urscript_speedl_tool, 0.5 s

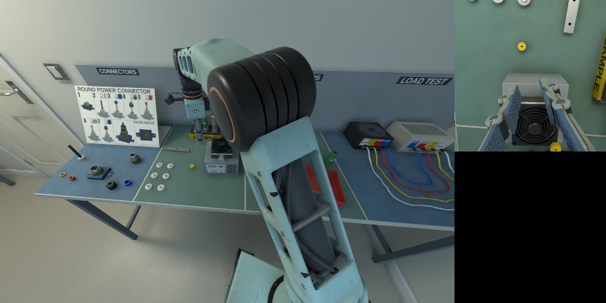R -115 412 477, -1 100 0, -27 0 96, 32. Camera 589, 0 72 69, 100 0 0

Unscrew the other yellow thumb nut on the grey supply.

speedl(in_tool([-0.188, 0.029, -0.008, -0.01, 0.00, 1.70]), a=5)
rq_move(191)
